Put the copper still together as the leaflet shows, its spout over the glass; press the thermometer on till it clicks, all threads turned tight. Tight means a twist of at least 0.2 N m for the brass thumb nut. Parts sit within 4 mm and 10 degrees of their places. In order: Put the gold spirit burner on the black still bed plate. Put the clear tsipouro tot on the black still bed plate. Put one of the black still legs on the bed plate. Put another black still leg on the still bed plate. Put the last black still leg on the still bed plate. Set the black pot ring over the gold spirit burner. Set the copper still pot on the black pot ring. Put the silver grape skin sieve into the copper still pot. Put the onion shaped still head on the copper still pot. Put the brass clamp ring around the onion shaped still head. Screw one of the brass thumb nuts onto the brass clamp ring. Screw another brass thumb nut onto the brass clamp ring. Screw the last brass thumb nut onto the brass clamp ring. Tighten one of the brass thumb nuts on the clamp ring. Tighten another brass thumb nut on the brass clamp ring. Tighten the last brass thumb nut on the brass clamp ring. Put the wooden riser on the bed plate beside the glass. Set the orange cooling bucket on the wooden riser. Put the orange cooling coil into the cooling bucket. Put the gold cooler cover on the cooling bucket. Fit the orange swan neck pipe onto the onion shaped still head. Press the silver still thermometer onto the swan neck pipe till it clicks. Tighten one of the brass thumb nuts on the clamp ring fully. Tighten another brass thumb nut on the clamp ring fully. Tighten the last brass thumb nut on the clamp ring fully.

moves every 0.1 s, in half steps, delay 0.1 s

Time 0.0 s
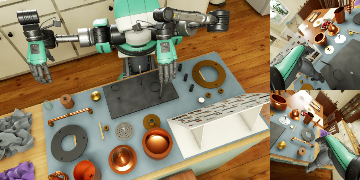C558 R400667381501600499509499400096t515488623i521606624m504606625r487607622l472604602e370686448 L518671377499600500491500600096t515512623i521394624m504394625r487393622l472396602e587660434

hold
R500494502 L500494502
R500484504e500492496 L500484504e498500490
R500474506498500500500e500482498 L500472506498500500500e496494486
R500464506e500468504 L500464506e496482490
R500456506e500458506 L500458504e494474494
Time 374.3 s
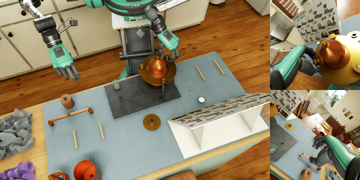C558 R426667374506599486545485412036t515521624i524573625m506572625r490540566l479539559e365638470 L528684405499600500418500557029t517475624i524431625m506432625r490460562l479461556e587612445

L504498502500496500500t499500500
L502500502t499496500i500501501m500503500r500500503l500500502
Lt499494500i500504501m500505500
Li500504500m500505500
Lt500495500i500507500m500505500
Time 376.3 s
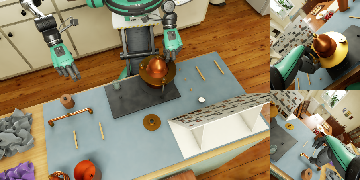C558 R427667374506599486545485412036t515521624i524573625m506572625r490540566l479539559e365638470 L528684406500600499482501598016t523469624i525435626m502441624r491460559l479460554e603618459

Lt496501500i500498500m499497500
Lt498505500i500494500m500494500r500500501l500500501
Lt497510500i500492500m500488500r500500502l501501502
Lt496510500i499494500m504490501l501501503
Lt497505500m504495501r500500502
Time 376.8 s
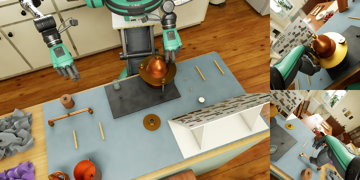C558 R427667374506599486545485412036t515521624i524573625m506572625r490540566l479539559e365638470 L528684405500600499482501598033t517477624i525429626m501429625r491460561l479461555e603618459

Lr499500502l500500502
Lt500499500m502501500l500500502
Lt500499500r500500502
Lr500500502l500500502
Lr500500502
hold
Lr500500501
L500500500500496500500t500497500i500504500m500503500
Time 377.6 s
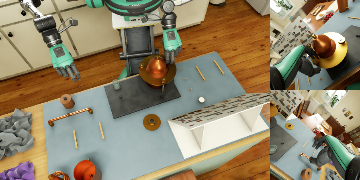C558 R427667374506599486545485412036t515521624i524573625m506572625r490540566l479539559e365638470 L528684405500600500482500598037t515479624i524427626m506427625r490460565l479461559e603618459

L500500500500476500500t500494499i499504499m500503499e480484482
L500500500500456500500t502477494i499513497m500511496r500500498l500499498
L500498500500448500500t500497500i500502500m500502500r500500501l500499500
L498500500502442500500t501485496i499508498m500508498r500500499l500500499e453484457
L500500498502422500500t500507502i500496501m500496502r500500501l500500501
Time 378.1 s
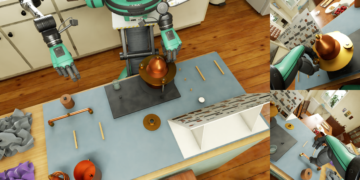C558 R427667374506599486545485412036t515521624i524573625m506572625r490540566l479539559e365638470 L528684406500600500456500590021t515470623i524434624m506434623r490460565l478460558e597615453

L500500500500408500500t500508502e429486447
L498498500500438500500t501509502i501494501m500495502
L500498500500478500500t500504500i500498500m500498500
Lt500499500
Lt500493500i500503500m500504500
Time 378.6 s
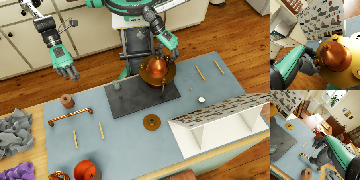C558 R427667374507599486545485412036t515521624i524573625m506572625r490540566l479539559e365638470 L528684405499600500415500553033t515478625i524430625m506430626r490460566l478460559e584612444

L500500502t500493500i500505500m500505500
Lt500493499m500505500
Lt500494500i500505500m500505500
Lt500495500i500501500m500501500
Lt501490497i499505499m500505498
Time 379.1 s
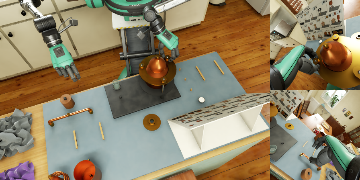C558 R427667374506599486545485412036t515521624i524573625m506572625r490540566l479539559e365638470 L528684405499600500415500553021t515470625i524434626m506434626r490460566l478460559e584612444

Lt504470487i498515495m499515493r500500498l501500498
Lt507455473i496525489m499524487r500500497
L500500498500504500500t508452469i496527488m499525486l501500497
L502498498500522500500t508452469i496529487m501525487r500500497
L502498500500542500500r500500497l500500498
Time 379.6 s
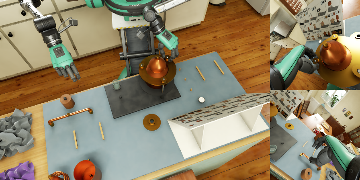C558 R427667374507599486545485412036t515521624i524573625m506572625r490540566l479539559e365638470 L528684406499600500417500556015t515467624i522435625m503438624r490460563l479460557e585612444

L502498498500554500500t506452469m501523488r500500497l500500498
L500498496500560500500r500500497l500499498e545504537
L500500496500578500500
L496498494498592500500t499462480i495523491m500515492l500500499
L494498494498566500500t495486496i498508498m500503498r500500501l500501500
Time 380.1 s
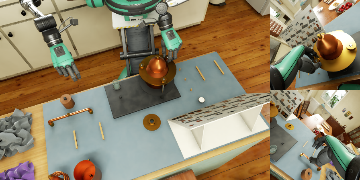C558 R427666374506599486545485412036t515521624i524573625m506572625r490540566l479539559e365638470 L529684406500600501463499593012t526466624i525435625m505443623r490460559l479460554e597615453

Lt495501500i501500500m500496501l500501501
Lt494502500i501499500m500495501
Lt494502500i501498500m500495501
Lt496501500i500497500m500497500
Lt497506500i500495500m500495500r500500501l500500501
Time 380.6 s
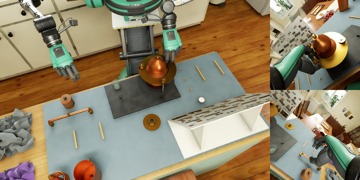C558 R426667374507599486545485412036t515521624i524573625m506572625r490540566l479539559e365638470 L528684405500600500482500598020t523470624i525433626m504437625r490460560l478461555e603618459

Lt494511500i499492500m501489500r500500502l500500502
Lt493511500i499495500m502488500r500499503l501500504
Lt495505500i499499500m502495501r500499503
Lr500500503
Ll500500501
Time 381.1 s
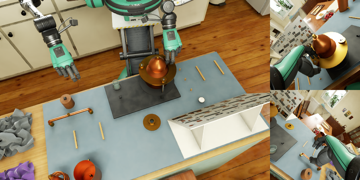C558 R427667374506599486545485412036t515521624i524573625m506572625r490540566l479539559e365638470 L528684405500600500482500598040t516481624i524427626m506426625r490459564l479461558e603618459

Lt500499500m500501500r500500502
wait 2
R490512498502498502500t500494500i500506500m500506500 L500488500e500490506
R478526496502494502500t500489500i500512500m500512500 L502474498500502500500e504488512
R460548493504488502500t500484500i500516500m500516500 L508458492498508500500e514492524
R448562491506482504500t500486500i500513500m500513500 L518444484496514500500
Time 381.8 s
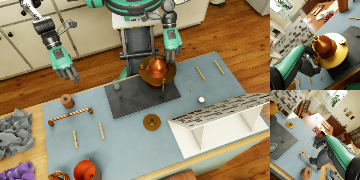C558 R425670373506599487547486413047t515516624i524578625m506578625r490540566l479539559e365639471 L528682405500600500482500598038t516480624i524427626m506427625r491460566l479461559e603617460

R450560491508484504500m500508500 L530438477496520500500
R460548493506488504500 L539434469494528502500
R466544493504488504500 L547436463492532502500
R464546493504488504500 L551436461492534500500
R454556491506486504500 L549438459492534500500
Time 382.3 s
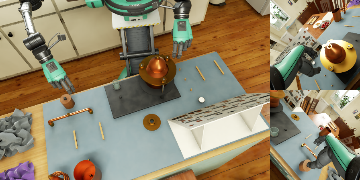C558 R412684371503600493559493420074t515502624i524591625m506591625r490540566l479539559e365641471 L537665398498600495504505600038t516480624i524427626m506427625r491460566l479461559e611620472

R446564489506484504500 L547438459492534500500
R454554491506486504500 L543442463492532500500
R470536495504490504500 L539450467492528502500e504502512
R488516498 L530464477494520500500
L520476486496514500500
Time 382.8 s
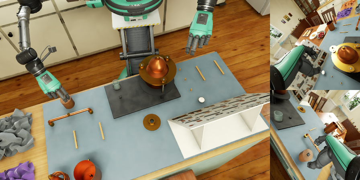C558 R401699369500600499569499428074t515502624i524591625m506591625r490540566l479539559e366641467 L549649387495599488533513594038t516480624i524427626m506427625r491460566l479461559e614623478

L508488494
hold
hold
hold
hold
